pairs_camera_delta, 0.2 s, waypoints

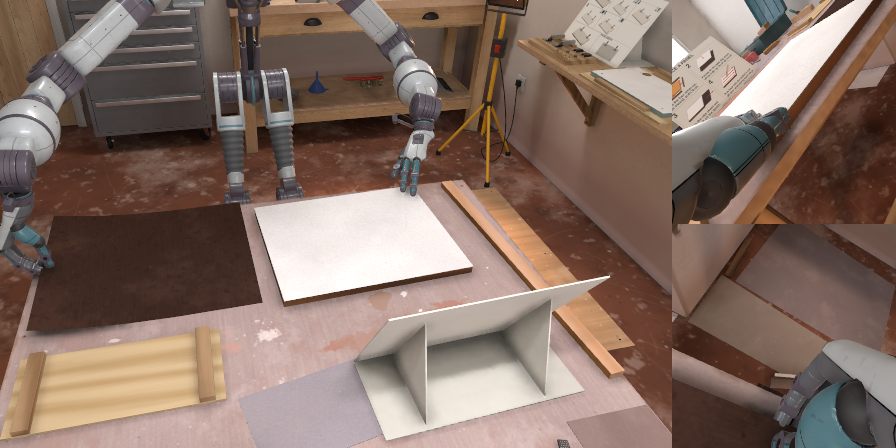R -696 94 1376, 49 68 55, -87 45 21, 2, tips 22 54 151, 29 76 154, 7 76 155. L 246 -123 1816, 5 92 39, 25 -39 89, 35, tips 72 -128 92, 38 -177 119, 6 -190 126. Base. Camera 1678, 2 -82 -57

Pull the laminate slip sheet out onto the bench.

R: position x=-2 y=+4 z=+2 rotation rx=-0.7 ry=-4.8 rz=+6.8 thumb thumb_x=+0 thumb_y=-2 thumb_z=+0 index index_x=+0 index_y=-2 index_z=-1 middle middle_x=+0 middle_y=+0 middle_z=-2 | L: position x=+0 y=+4 z=+5 rotation rx=+2.7 ry=+0.8 rz=-0.2 grip=-15 thumb thumb_x=+0 thumb_y=+0 thumb_z=+0 index index_x=+1 index_y=+6 index_z=+6 middle middle_x=+1 middle_y=+6 middle_z=+6 | base forward=+0 left=+0 turn_left=+0.0
